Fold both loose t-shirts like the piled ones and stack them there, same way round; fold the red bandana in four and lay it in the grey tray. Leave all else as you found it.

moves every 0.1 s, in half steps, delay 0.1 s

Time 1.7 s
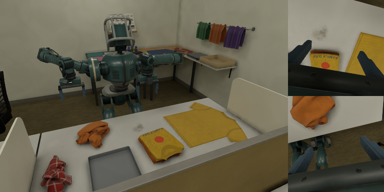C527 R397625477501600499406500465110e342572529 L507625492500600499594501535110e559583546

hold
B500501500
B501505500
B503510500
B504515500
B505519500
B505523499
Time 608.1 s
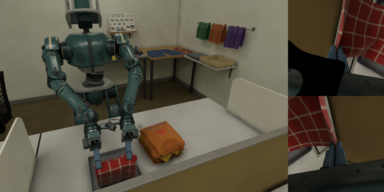C527 R459640363529557423521418447003e391585454 L487639374510556418480582553003e489580488

R496504506 L498504505
R494510511503500501500 L494508511503500501500
R491516519505500502500 L491514519505500502500
R491520524505500502500 L488518523505500502500
R491522528505500502500 L487522525505500502500
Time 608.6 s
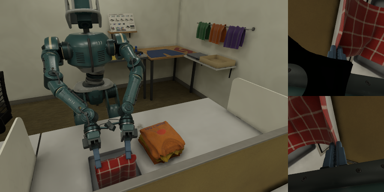C527 R457643366528559425521419445003e387585452 L486641377509558419479581555003e491579489

R491524528505500502500 L487522525505502502500
R491522528507498501500 L487522525506502504500
R490522526508498503500 L487522525506500504500
R491522524506500504500 L487524525506500504500
R492524526505500502500 L489524525505500502500
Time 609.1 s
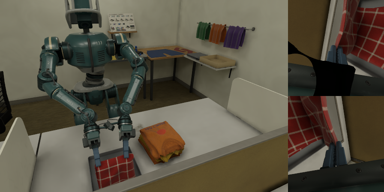C527 R455648373527564428523423440003e381586450 L482647384508562422477577559003e496579491

R492526526505500502500 L488524523505500502500
R488524523507500501500 L490524522505502502500
R488524523507500501500 L490524522508502503500
R490526522506500504500 L491526524508500503500
R491526524506502504500 L488526523507500501500
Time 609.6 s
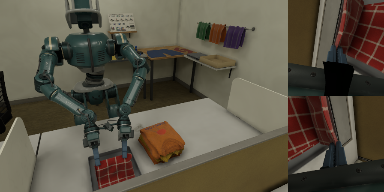C527 R452655379526568432524427436003e377587449 L480654390505567426476573564003e498580492

R491526524507502501500 L490526522505500502500
R488524523507500501500e489502496 L490524522505500502500
R488526523506500504500e492500497 L491524524505500502500e503502503
R490524522506500504500 L491524524507500501500
R491524524505500502500 L493524523506500504500
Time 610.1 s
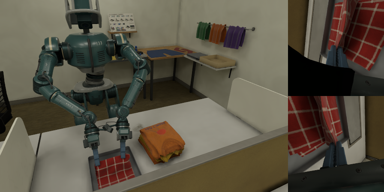C527 R450661385524572435526431432003e375589449 L477660395504570429475569567003e499582493

R489524525505500502500 L489526525506500504500
R489526525505500502500 L491524524505500502500
R491526524505500502500 L491522524505500502500
R490524522505500502500 L489524525505500502500
R491522524505500502500 L491526524505500502500
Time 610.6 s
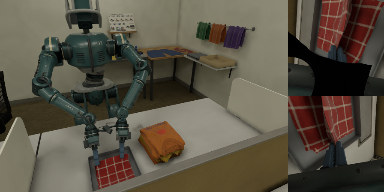C527 R447668392523576439527435429003e372591450 L474667402503574433473565571003e501584494

R491524524505500502500 L491524524505500502500
R491520519 L494520520
R495514513503500501500 L494514516503500501500
R497508508
L498502501
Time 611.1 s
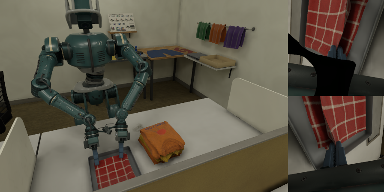C527 R445673397522579442528438426003e370594450 L472672407502577436472562573003e502587496

R500500500
hold
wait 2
R500498500500500500510 L500498500500500500510
R500498500500500500512 L500498500500500500513
R500496500 L500496500
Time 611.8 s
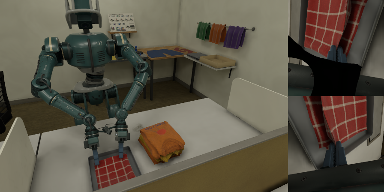C527 R445673397521579442528438426003e370594450 L472672407502577436472562573003e502587496

R500496500500500500509 L500496500500500500507
R500496500 L500496500
R500496500500500500505 L500496500500500500505
R500494500 L501496502
R499494503 L501496502
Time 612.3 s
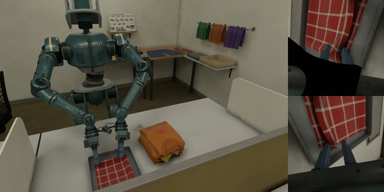C527 R445672397522579442528438426028e370593450 L472671407502577436472562573028e502586496

L499496503
R499498503 L499496503
R497494503 L497494503
R498490505 L498488505
R497482508 L497482508
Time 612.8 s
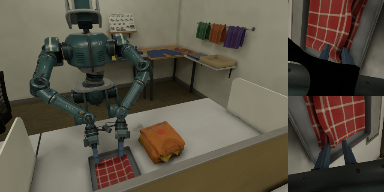C527 R444671398521579442528438426028e369593449 L472670408502577436472562573028e503585496

R496476511 L498476510
R495468513 L497468512
R495462513e484472489 L495462513e516466502
R495458513 L495456513e517464503
R494458511 L495458513
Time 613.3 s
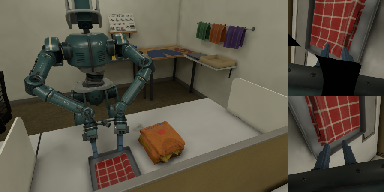C527 R444664401522578442528438427028e365588447 L471663411502577436472562573028e507580497

R497474508 L497474508
R499490503
L500500500
hold
R501498502500500500504 L501498502500500500504
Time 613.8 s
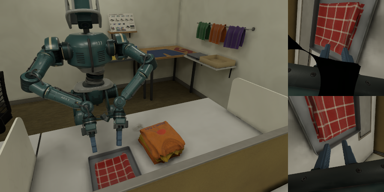C527 R443658402522579442528438427028e363585446 L470657412501577436472562573028e509576498

R498490510 L498490510
R491480519500500500510 L496478519500500500506
R484466529 L494466531
R481458535500500500507 L494460540500500500507
R478458538 L493458544
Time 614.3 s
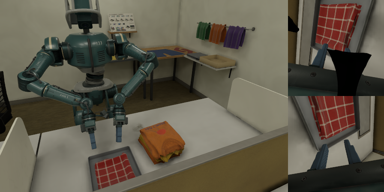C527 R441654406522578442528438427038e360583445 L470653416501577436472562573038e513573500

R476460539500500500507 L494458546500500500507
R475462537 L496462545e524466520
R475464537500500500506 L499464547502500499507e522470519
R473466538e483490501 L499466547e523476523
R473470538503500501509e476478500 L500468548500500500509e525480526
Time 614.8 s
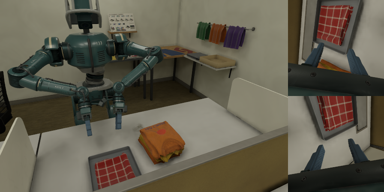C527 R435643416522578442528438427059e351577445 L468642429502577436472562574059e520566506

R471472539e474478501 L500474550
R471472537500500500510e475484502 L502474549500500500509
R469476538e473488503 L505476550
R468476536500500500510 L509476551500500500510
R463478536 L511478554
